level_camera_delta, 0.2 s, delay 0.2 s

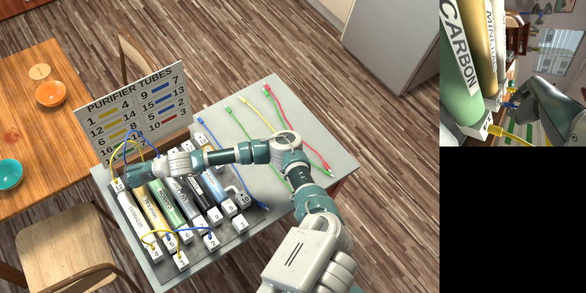R -307 1209 602, -57 59 57, -73 -5 -68, 1, tips 14 35 124, 16 56 125, 7 45 62, -10 43 56, -22 41 51. Base. Camera 2092, 0 87 50, 100 1 0

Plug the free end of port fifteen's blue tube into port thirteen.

R503511502498500502499t506541477i509459473m500500501r500500500l500500500 B500500500
